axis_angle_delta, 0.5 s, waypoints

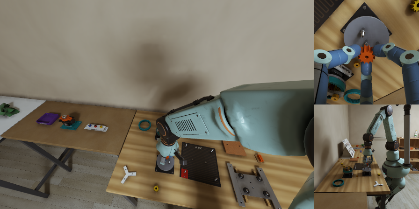R 294 166 112, 0 0 -100, -12 99 0, 20, tips 0 -18 146, 15 9 146, -15 8 147. Base. Camera 58 210 669, 74 0 -68, 0 -100 0

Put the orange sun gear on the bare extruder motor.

position: 0.1 0.1 -2.5; rotation: 0.00 0.00 1.00 0.5; gripper: 0.5; thumb: 0.0 1.2 -0.5; index: -1.5 -0.6 -0.7; middle: 1.7 -1.0 -0.9
